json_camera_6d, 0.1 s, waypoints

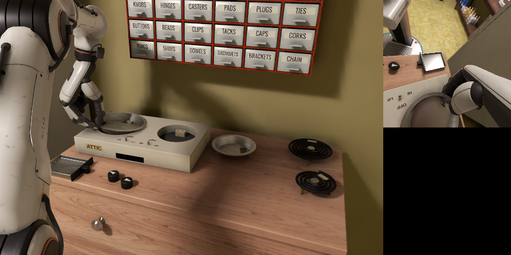R -290 -18 1026, 39 74 55, -84 53 -11, 0, tips 21 58 176, 34 76 177, 8 76 177, -14 61 80, -31 60 73. Base. Camera 505, 0 -90 -43
{"arm": {"position": [-0.290, -0.018, 1.026], "rotation": [0.371, 0.416, -0.830, -0.842, 0.527, -0.113], "gripper": 0.000, "thumb": [0.021, 0.058, 0.176], "index": [0.034, 0.076, 0.177], "middle": [0.008, 0.076, 0.177], "ring": [-0.014, 0.061, 0.080], "little": [-0.031, 0.060, 0.073]}, "base": [0.000, 0.000, 0.000]}

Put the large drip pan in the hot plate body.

{"arm": {"position": [-0.293, -0.020, 1.023], "rotation": [0.374, 0.410, -0.832, -0.845, 0.521, -0.123], "gripper": 0.000, "thumb": [0.021, 0.057, 0.176], "index": [0.034, 0.077, 0.177], "middle": [0.009, 0.077, 0.177], "ring": [-0.014, 0.061, 0.079], "little": [-0.030, 0.059, 0.073]}, "base": [0.000, 0.000, 0.000]}
